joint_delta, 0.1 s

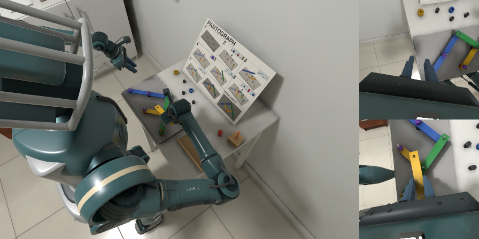R joints 57 24 -80 112 -113 68 -13, 338 62 76, -5 49 -87, 100 9 0, 21. L joints 91 104 -111 132 -108 46 7, 348 366 115, 45 -20 -87, -41 -91 0, 27. Torso joints 371. Base. Camera 119 -406 928, 26 43 -87, 82 -57 -4

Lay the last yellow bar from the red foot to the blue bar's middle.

R471451491529350534743494 L500500500500500500499500 B500500500
